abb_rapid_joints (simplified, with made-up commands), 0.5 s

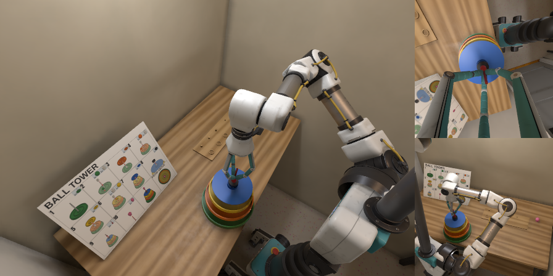R joints 122 14 -79 117 122 -90 -39, 377 110 231, -9 3 -100, -82 57 9, 1, tips 0 -8 198, 8 5 200, -2 2 199. Torso joints 244. Base. Camera 191 452 862, 45 -47 -76, -68 -73 5
MoveAbsJ [121.6,13.9,-79.1,117.0,122.3,-90.4,-38.9], v10, fine, tool0;
g_MoveTo 1.1;
Set_thumb [0.0,-7.9,198.4];
Set_index [8.4,4.8,199.5];
Set_middle [-2.3,2.4,199.1];
Set_torso [244.0];
Set_base [0.0,0.0,0.0];

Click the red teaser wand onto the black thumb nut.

MoveAbsJ [122.5,14.4,-77.8,115.7,123.8,-92.0,-39.7], v20, fine, tool0;
g_MoveTo 32.7;
Set_thumb [0.0,-25.6,199.5];
Set_index [22.2,12.5,199.8];
Set_middle [-20.8,12.2,199.3];
Set_base [0.0,-0.2,0.0];
